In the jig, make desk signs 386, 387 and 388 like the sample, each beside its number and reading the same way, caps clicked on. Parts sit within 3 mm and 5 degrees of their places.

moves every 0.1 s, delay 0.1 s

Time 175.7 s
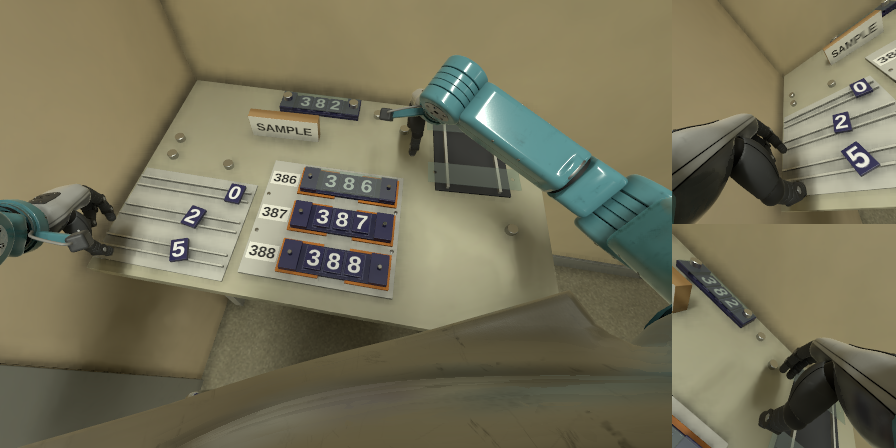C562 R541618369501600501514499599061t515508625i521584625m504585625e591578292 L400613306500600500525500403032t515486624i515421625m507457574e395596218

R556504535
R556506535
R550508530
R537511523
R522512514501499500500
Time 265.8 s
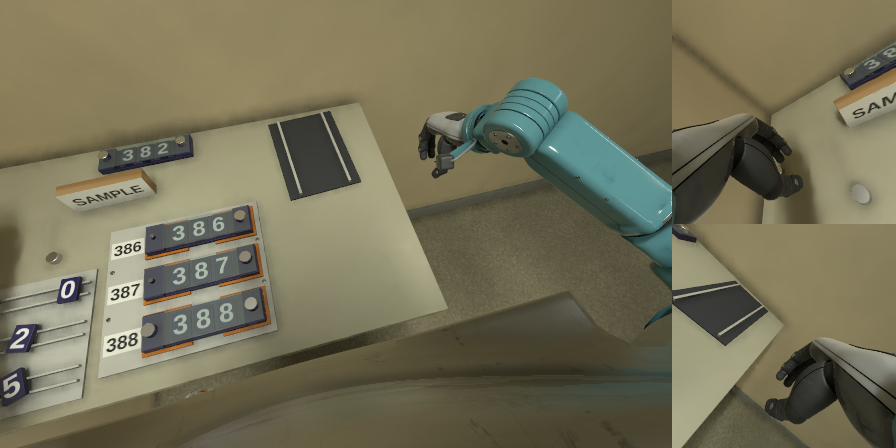C562 R540613342500600500475500597030t515524624i521569626m504569625e604581276 L336619308500600501564501423031t515476624i521430625m504430626e383585226

L468517500500494501500
L484514501500497502500
L495511501
L500508501
L501505500
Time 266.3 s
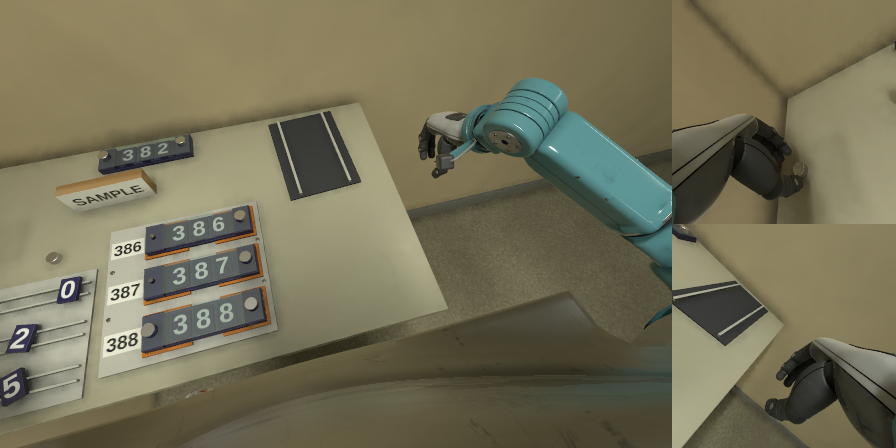C562 R540613342500600500475500597030t515524624i521569626m504569625e603581276 L324626308499600501570502429031t515476624i521430625m504430626e383584231

hold
hold
hold
L498505503
L497509505
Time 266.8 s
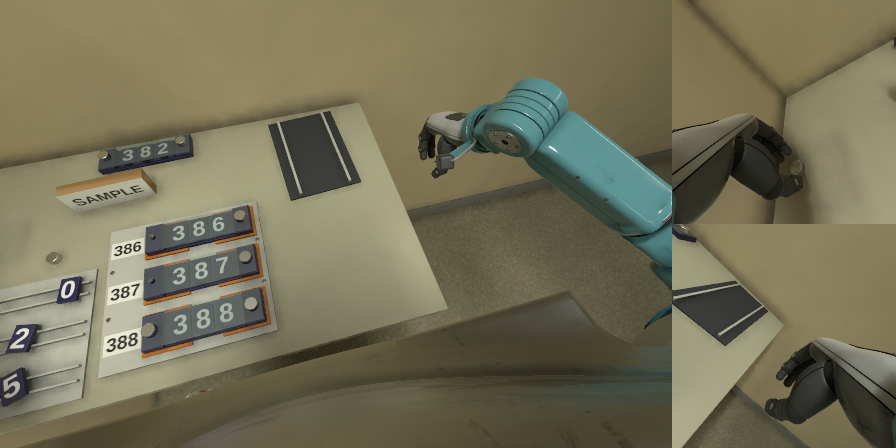C562 R540613342500600500475500597030t515524624i521569626m504569625e603581276 L324627308498600501570502429031t515476624i521430625m504430626e383584231

L498511504
L499509501
L500508500
L500507500
hold
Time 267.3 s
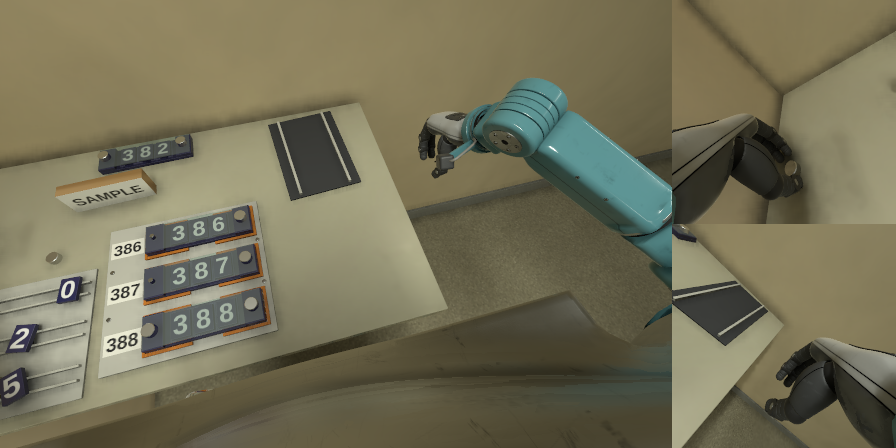C562 R540613342500600500475500597030t515524624i521569626m504569625e603581276 L323632309498600501570502429031t515476624i521430625m504430626e384584233

hold
hold
Lt500494500i500505500m500507499
Lt500488500i500510500m500512499
Lt500488500i500511500m500512500
Lt500498500i500501500m500501500
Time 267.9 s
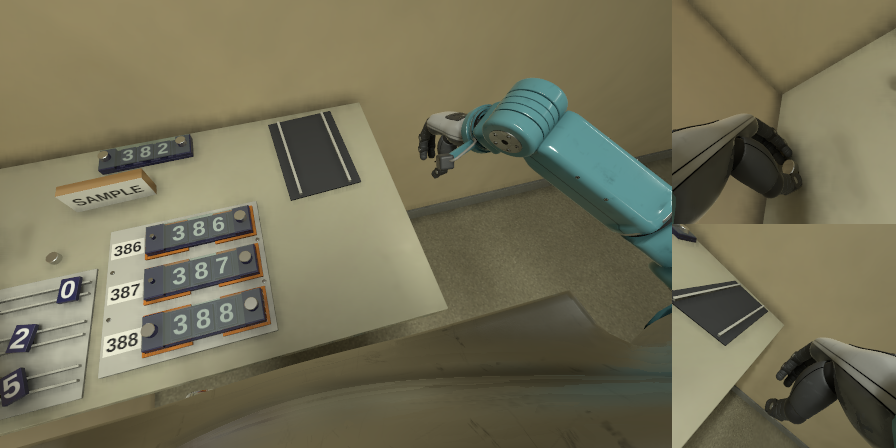C562 R540613342500600500475500597030t515524624i521569626m504569625e603581276 L323633309498600501570502429017t515470625i521436625m504438625e384584233

Lt500496498i500500499m501500499
Lt500495498m501500498
L500499500t500492498i500505499m500505499
L500497500
L500491500t500496499i500503500m500505499
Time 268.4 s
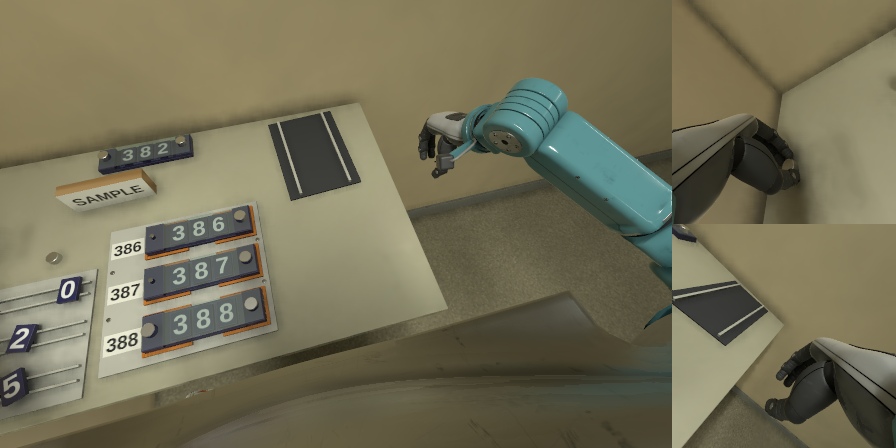C562 R540613342500600500475500597030t515524624i521569626m504569625e603581276 L323632309498600501570502429015t515468624i521438625m504438626e384584233

L500484500
L510480500500501500500
L526483501500504499500
L543486502500508500500
L556486502500510500500t500494498
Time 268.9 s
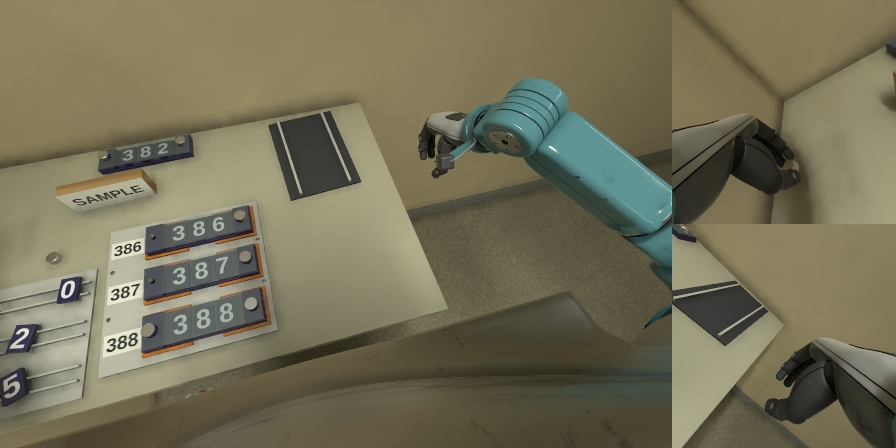C562 R540613342500600500475500597030t515524624i521569626m504569625e604581276 L330625309499600501567502426015t515469624i521438625m504438626e385586228

L564486502500511499500t500493498i499503499
L567488503500512499500
L568490503500512499500
L568492502500512499500i500503499
L567493502500512499500m500504498
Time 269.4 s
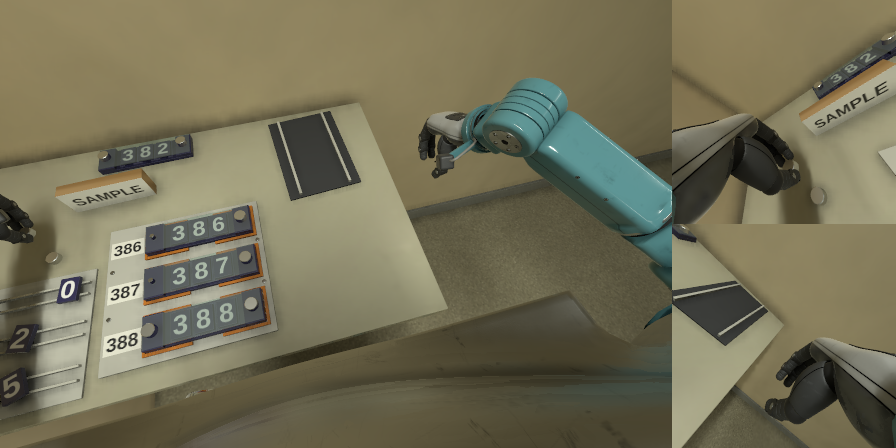C562 R540613342500600500475500597030t515524624i521569626m504569625e603581276 L364618310498600502551503414015t516468624i521439625m504438626e392593220

L567495503499512499500
L567498503499512499500
L567500503500512499500
L559502502500511499500
L545505502500508500500
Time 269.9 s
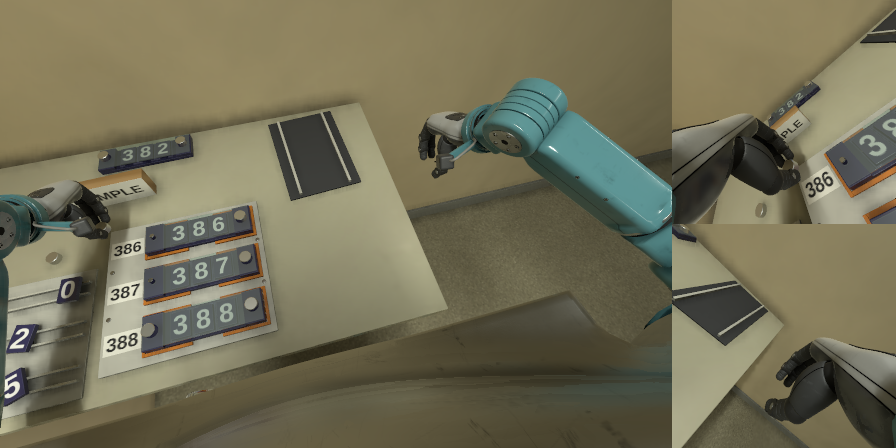C562 R540613342500600500475500597030t515524624i521569626m504569625e603581276 L399616311499600502531502405014t516468624i521439625m504439625e401599221

L527508502500505500500
L511510501t499494499
L503509500500501499500t499495499i500502500
L500506500i500501500
L500504500
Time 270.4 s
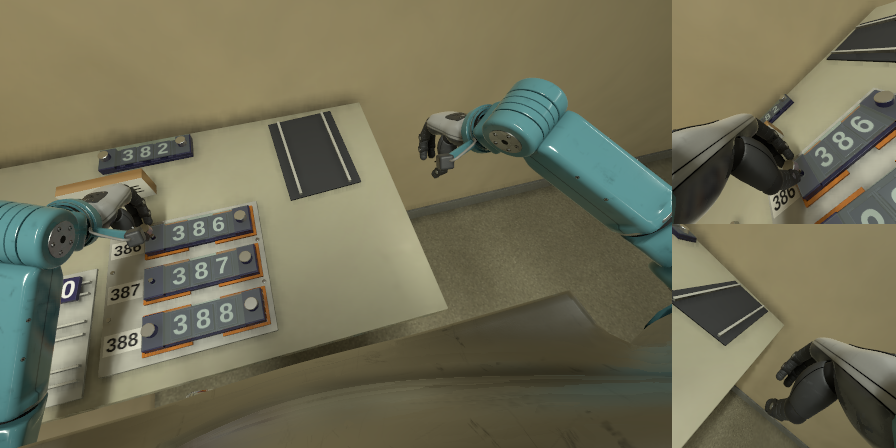C562 R540613342500600500475500597030t515524624i521569626m504569625e603581276 L409621312500600502525502403015t515469624i521439625m504439625e404600221

hold
hold
hold
L499503500
L499507500
L499508500
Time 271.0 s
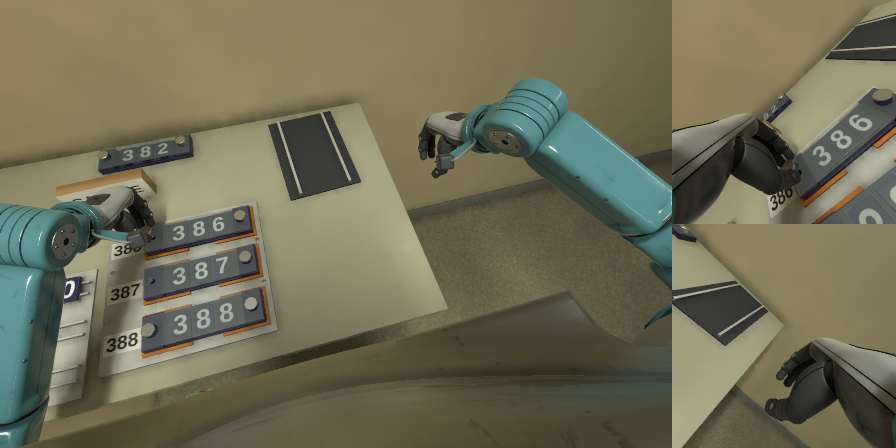C562 R540613342500600500475500597030t515524624i521569626m504569625e603581276 L409622312500600502525502403015t515469624i521438625m504439625e404601220

L500507500
L500504501
L500502501
L500501500
L500501499
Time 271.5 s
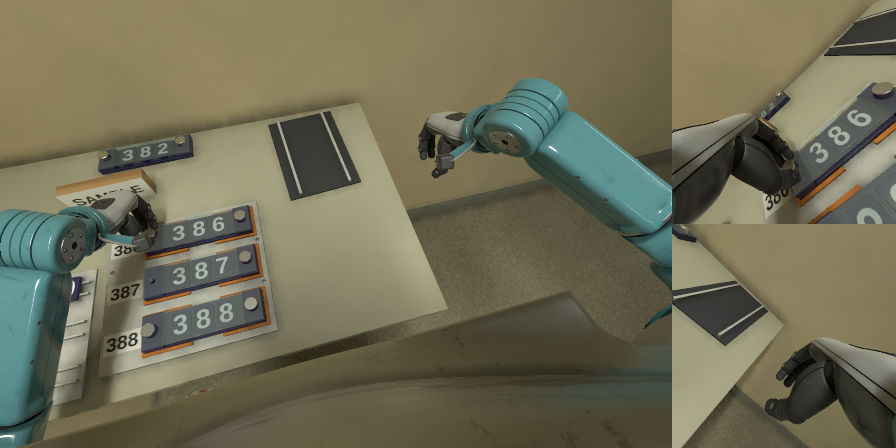C562 R540613342500600500475500597030t515524624i521569626m504569625e603581276 L409625312500600502525502403015t515469624i521438625m504439625e404601220

hold
L499500499
L499501500
hold
hold
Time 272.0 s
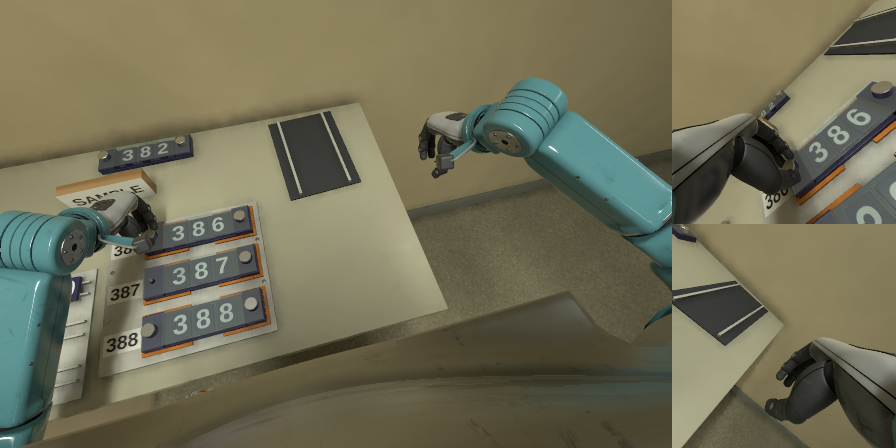C562 R540613342500600500475500597030t515524624i521569626m504569625e603581276 L409625312500600502525502403015t515469624i521438625m504439625e404601219

hold
hold
L500501500t499498499m500502499
Lt501500500i500501500m500501500
L500500500t500501500i500499500m500499500
Lt500501500i500498500m500498500
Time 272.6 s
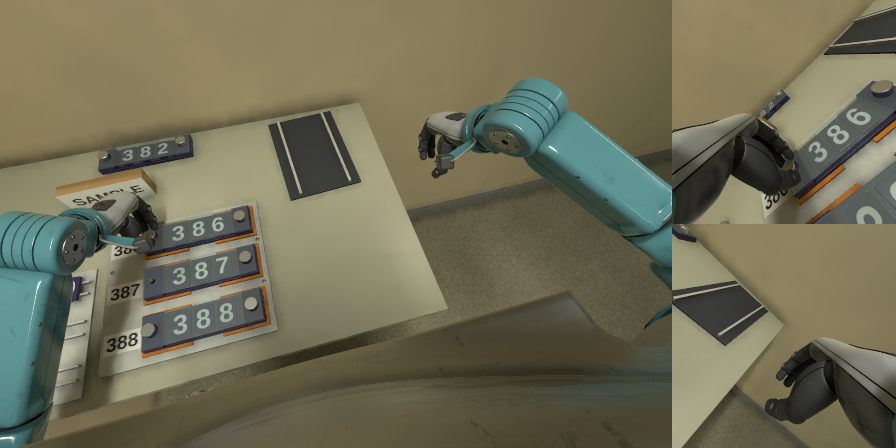C562 R540613342500600500475500597030t515524624i521569626m504569625e603581276 L409625312500600502525502403016t516470625i521438626m503439625e404601219

Lt500502500i500497500m500497500
Lt500503500i500496500m500497500
Lt500505500i500494500m500494500
hold
Lm501496500
